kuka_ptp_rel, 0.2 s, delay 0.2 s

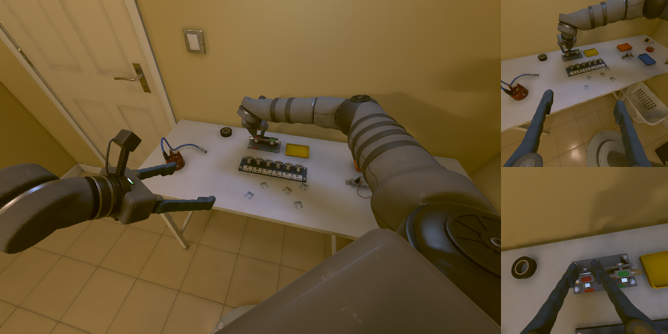R joints 81 42 -98 73 -152 79 -116, 726 -415 69, 44 -38 -81, -66 -75 -1, 26. L joints 80 42 -76 141 -137 69 14, 395 -39 275, 33 -70 -64, -93 -35 -9, 124. Camera 90 -37 626, 60 -32 -73, -47 -88 0

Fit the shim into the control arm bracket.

R: PTP_REL {A1 -0.01, A2 -0.03, A3 -0.11, A4 0.08, A5 -0.29, A6 0.05, A7 0.19}
R: GRIP(49.6)
L: PTP_REL {A1 0.02, A2 -0.07, A3 -0.02, A4 -0.02, A5 -0.04, A6 0.05, A7 0.03}
